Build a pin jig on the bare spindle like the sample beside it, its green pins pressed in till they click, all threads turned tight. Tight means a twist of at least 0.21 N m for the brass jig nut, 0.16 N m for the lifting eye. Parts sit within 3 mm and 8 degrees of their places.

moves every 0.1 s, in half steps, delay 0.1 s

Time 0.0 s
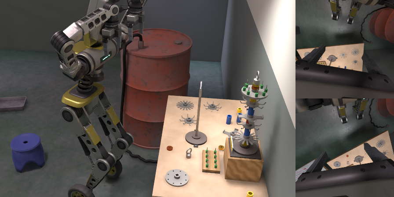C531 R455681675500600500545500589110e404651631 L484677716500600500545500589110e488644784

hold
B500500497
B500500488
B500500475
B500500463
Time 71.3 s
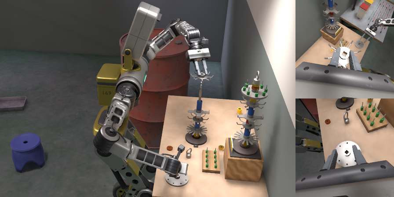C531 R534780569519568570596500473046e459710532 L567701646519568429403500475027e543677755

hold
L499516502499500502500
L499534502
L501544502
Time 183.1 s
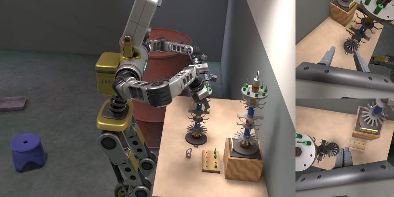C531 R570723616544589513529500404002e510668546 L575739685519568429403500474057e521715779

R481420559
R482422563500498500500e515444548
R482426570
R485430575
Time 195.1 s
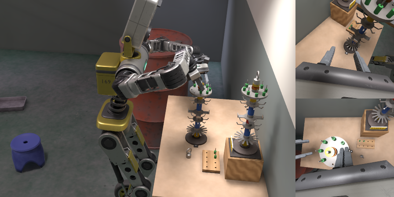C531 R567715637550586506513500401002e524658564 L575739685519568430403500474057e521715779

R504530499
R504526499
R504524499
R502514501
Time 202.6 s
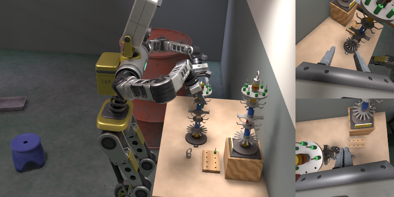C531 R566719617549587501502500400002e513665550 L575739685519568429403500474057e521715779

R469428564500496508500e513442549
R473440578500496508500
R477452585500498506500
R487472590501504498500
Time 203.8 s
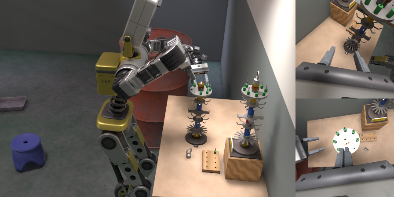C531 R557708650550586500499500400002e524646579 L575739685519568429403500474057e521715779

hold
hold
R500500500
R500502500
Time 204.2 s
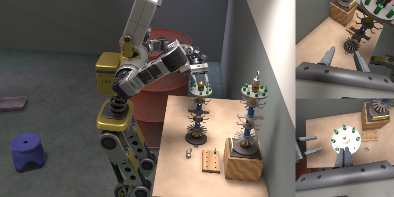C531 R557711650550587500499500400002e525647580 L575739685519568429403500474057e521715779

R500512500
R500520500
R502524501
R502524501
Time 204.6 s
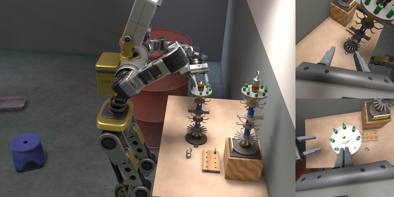C531 R557714650550586500499500400002e526648580 L575739685519568429403500474057e521715779

R502526499
R504532499
R504526499
R504524499
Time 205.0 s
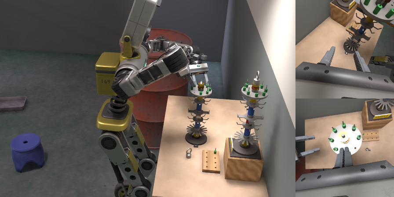C531 R557716650551586500499500400002e527649581 L574738685519568429403500474057e521715779

R502514499
R500504500
R500500500
hold
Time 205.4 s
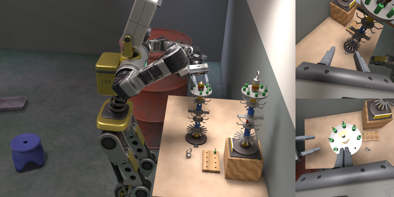C531 R557716650551586500499500400002e527649580 L575739685519568430403500474057e521715779

hold
hold
R498500499500500500514
hold
hold
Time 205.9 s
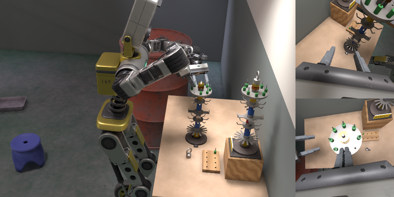C531 R557716650550586500499500400016e527649580 L575739685519568429403500474057e521715779

hold
R502496501
R502480501
R500464500
R498460499
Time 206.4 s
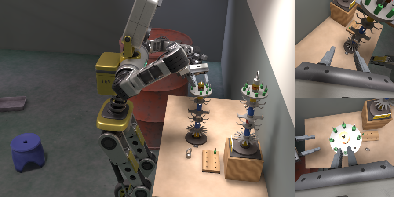C531 R557714650550586500499500400016e526649580 L575739685519568429403500474057e521715779

R500462500
R503466497499498502500e486488492
R510470488499496502500
R523474465501486504500
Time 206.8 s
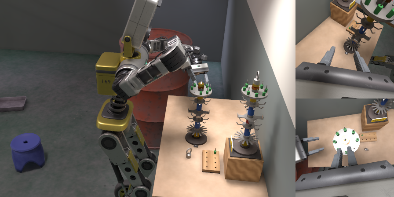C531 R557706649550587500500500400016e523646579 L575739685519568429403500474057e521715779

R538480440500476506500
R545494423499472504500
R544512421500468500500
R534536425501468496500
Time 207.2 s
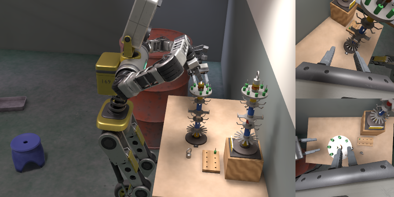C531 R565701638546588507515500401016e520653564 L575739685519568429403500474057e521715779

R524558430500470494500
R519574441502474494500
R518584451502478494500e468560451
R517592463501486496500e480548469
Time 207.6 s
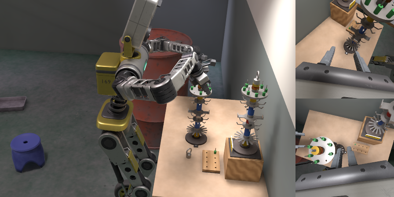C531 R571713622546587519537500407016e513668548 L575739685519568429403500474057e521715779

R516594473501492498500
R514598479500494500500
R516600480498496501500
R516598482499496502500
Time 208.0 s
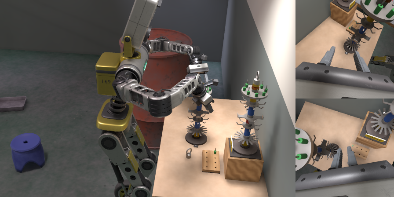C531 R575734616546586523545500411016e510679543 L575739685519568429403500474057e521715779

R517596484500496500500e509538498
R516598482500498500500e512538503
R516598482500498500500e516540509
R515594484499496502500
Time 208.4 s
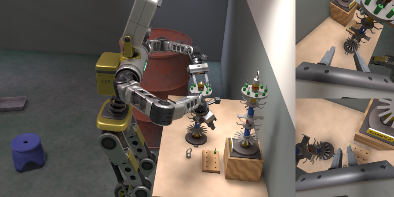C531 R578756612544586524548500412016e513688543 L575739685519568430403500474057e521715779

R516588488
R512570493
R508548500
R506524502
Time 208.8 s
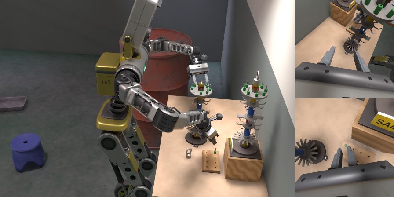C531 R582775609543587525549500413016e516697545 L575739685519568430403500474057e521715779

hold
hold
hold
hold
R512508508
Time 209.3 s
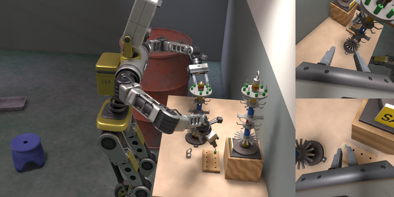C531 R582779609543587525549500413016e517699546 L575739685519568429403500474057e521715779

R525520515
R525530515
R518536509e521516521
R509534505e515510515
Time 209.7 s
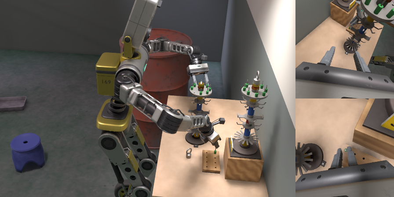C531 R586782612543587525549500413016e521701549 L575739685519568429403500474057e521715779

R504526501e506514508
R500514500e501508502
R500504500e500500500
hold
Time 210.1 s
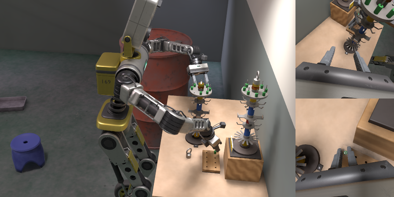C531 R588788612543587525549501413016e523704552 L575739685519568429403500474057e521715779

R500500500498498499484
hold
R500500500500500500500
hold
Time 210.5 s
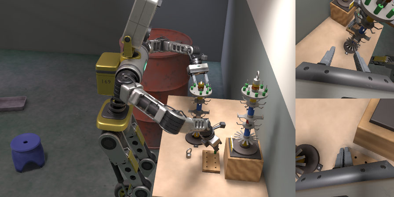C531 R588788612543587525550500413002e524704552 L575739685519568429403500474057e521715779

hold
hold
R500482500
R500462500
R500458500
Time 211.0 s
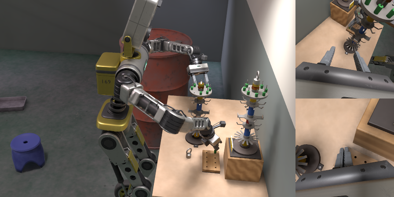C531 R588785612543587525550500413002e523703551 L575739685519568429403500474057e521715779

R500464500
R499464502
R497454503
R491432508
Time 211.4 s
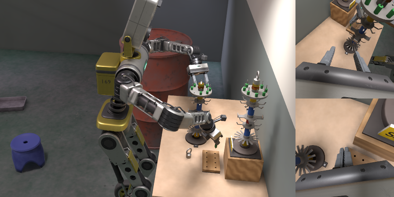C531 R587777613543587525550500413002e522699549 L575739685519568429403500474057e521715779

R486412513500498500500e486452490
R483402516e488446492
R482398518499498502500e487448494
R484398518e488452497
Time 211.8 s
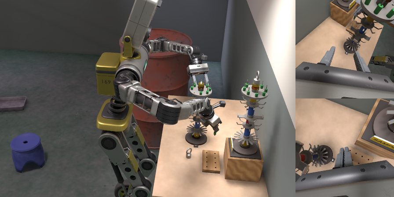C531 R584757615543587525550500414002e519689547 L575739685519568429403500474057e521715779

R484398518500498500500e488454499
R482398518500498500500e487456501
R482400518500498500500e489458503
R482400520500498500500e491456508
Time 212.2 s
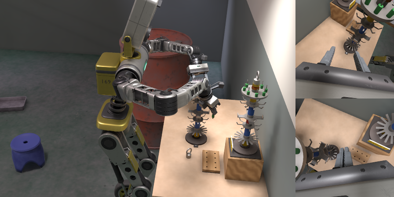C531 R580734619543587525552500414002e516679547 L575739685519568429403500474057e521715779

R479400523499498502500e493454510
R475404528e496456513
R469408535500500500500e497454518
R461416543e498452522
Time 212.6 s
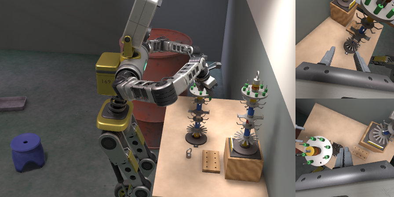C531 R575712625542587526552500415002e514669549 L575739685519568429403500474057e521715779

R452426551500502500500
R445454561500504500500
R442484564500504500500
R457510548
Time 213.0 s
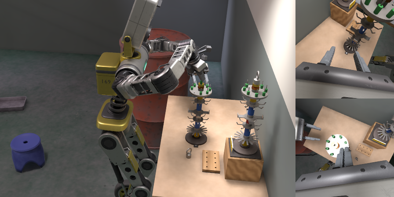C531 R564699637543587525551499414002e515658555 L575739685519568429403500474057e521715779

R478526527502502501500
R493534510
R499534502
R500538500
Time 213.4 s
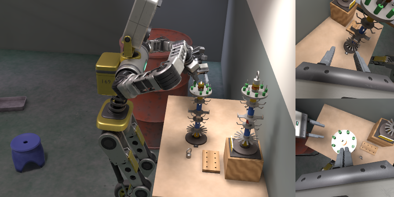C531 R559705642543587525549500413002e517656559 L575739685519568429403500474057e521715779

R500542500e504508499
R500528500e502504499
hold
hold
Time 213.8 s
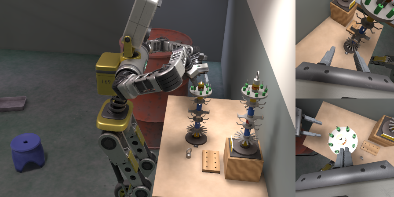C531 R559711643543587525550500413002e519658559 L575739685519568429403500474057e521715779

hold
R501510498
R501522498
R500526500
R501524502
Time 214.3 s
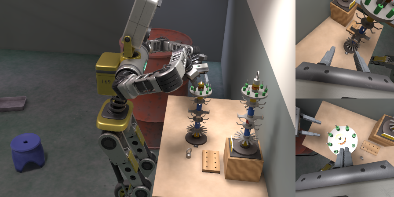C531 R559714642543587525549500413002e519659559 L575739685519568429403500474057e521715779

R504526501
R504532501
R504526501
R504524501
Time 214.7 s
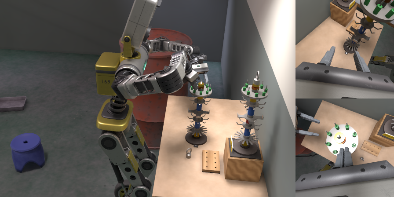C531 R559716642544586525549500413002e520660559 L574738685519568430403500474057e521715779

R502514501
R500504500
R500500500
hold
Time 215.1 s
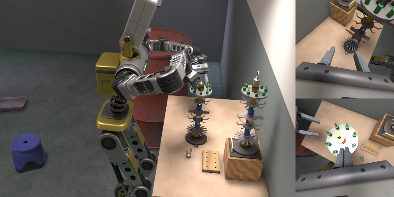C531 R559716642544586525549500413002e520660559 L575739685519568430403500474057e521715779

hold
hold
R500500500500500500514
hold
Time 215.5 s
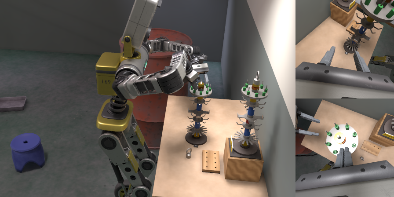C531 R559716642543587525550500413005e520660559 L575739685519568429403500474057e521715779

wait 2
R501498498
R500480500
R500460500
R500456500e487480502
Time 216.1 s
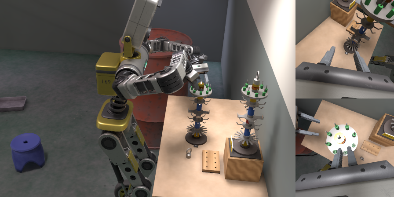C531 R559714642543587525549500413016e520660559 L575739685519568429403500474057e521715779

R499464498e487482501
R496474491498498501500
R492486477496498507500
R483512449492496514500
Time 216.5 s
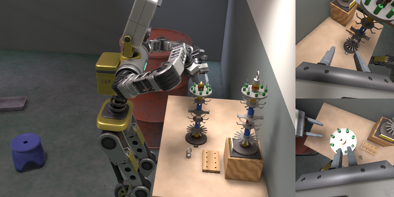C531 R559706641543587524550500413016e517657558 L575739685519568429403500474057e521715779

R477542429486494519526
R474568426486496521500
R475582436486498519500
R479592450489500518500e493534479
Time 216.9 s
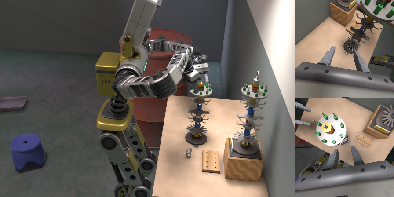C531 R554714628530594518553499415042e513663550 L575739685519568429403500474057e521715779

R484598460489500516500
R491602466490500514500
R498604472492498514500
R501604475492498514500e524540503
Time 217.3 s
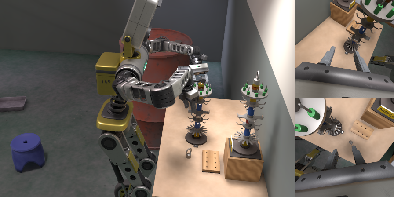C531 R551736618519598510553499415042e513672547 L575739685519568429403500474057e521715779

R502602478492496512500e526538510
R504602480492496512500e528542510
R504602478492496512500e529544515
R504600480493496510500e529542517
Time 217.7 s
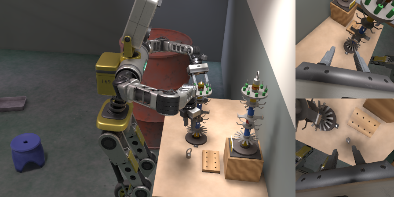C531 R551759613508600505556499417042e519681548 L575739685519568430403500474057e521715779

R503594482493498508500
R501576488496500507500
R501554496
R502526501
